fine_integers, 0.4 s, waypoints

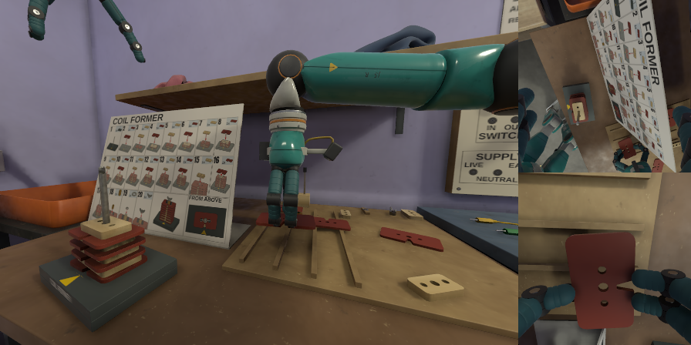R 469 -68 72, -1 1 -100, -96 29 1, 48, tips 0 -34 131, 12 31 131, -12 31 132. L 563 292 400, 14 -5 -99, 75 -64 14, 126, tips 0 75 145, 12 -74 147, -12 -74 147. Base. Head -3 6. Camera 184 -5 182, 99 -6 -10, -6 -100 0
46874,-6773,7224,18724,-25186,-212,4758,0,-3411,13129,1152,3054,13130,-1152,3061,13158,56272,29158,40010,27488,12779,1629,12610,0,7514,14544,1152,-7404,14656,-1151,-7404,14655,0,0,0,-595,983

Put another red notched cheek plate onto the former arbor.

45463,6505,14840,16830,-26454,-340,3257,0,-2871,12935,1151,2466,12936,-1152,2576,13043,56286,29158,40003,27482,12776,1632,12610,0,7514,14544,1151,-7404,14656,-1152,-7404,14655,2,-7,-4,-607,1001
